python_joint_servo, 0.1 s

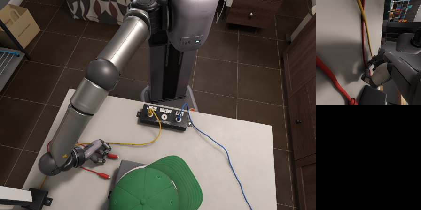R joints 100 32 -26 47 -139 104 -38, 440 -367 3, 32 56 -76, -87 50 0, 0, tips 14 31 90, 17 44 91, 6 37 55, -8 34 50. Torso joints 728. Base. Camera 652 -241 755, -45 10 -89, 19 98 2
arm.servo_j([1.744, 0.557, -0.447, 0.827, -2.424, 1.821, -0.664])
arm.gripper.move(0.000)
arm.move_thumb(0.014, 0.031, 0.090)
arm.move_index(0.017, 0.044, 0.091)
arm.move_middle(0.006, 0.037, 0.055)
arm.move_ring(-0.008, 0.034, 0.050)
torso.move(0.728)
base.move(0.000, 0.000, 0.000)

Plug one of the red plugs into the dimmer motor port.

arm.servo_j([1.762, 0.554, -0.455, 0.845, -2.429, 1.818, -0.668])
arm.gripper.move(0.001)
arm.move_thumb(0.015, 0.039, 0.086)
arm.move_index(0.018, 0.036, 0.086)
arm.move_middle(0.006, 0.037, 0.054)
arm.move_ring(-0.008, 0.035, 0.048)
